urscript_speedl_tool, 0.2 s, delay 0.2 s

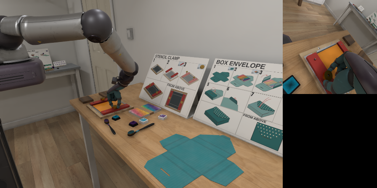R -171 382 967, 0 100 0, -86 0 51, 11, tips 14 29 124, 15 67 126, 7 43 70, -10 40 62, -22 40 56. Base. Camera 419, -2 32 95, 100 8 0

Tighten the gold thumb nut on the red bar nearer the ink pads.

speedl(in_tool([0.000, 0.000, -0.001, -0.03, -0.02, 0.69]), a=5)
rq_move(255)
set_thumb([0.002, 0.011, -0.005])
set_index([0.002, -0.013, -0.008])
set_middle([0.000, 0.000, 0.000])
set_ring([0.000, 0.000, 0.000])
set_little([0.000, 0.000, 0.000])
set_base([0.000, 0.000, 0.00])
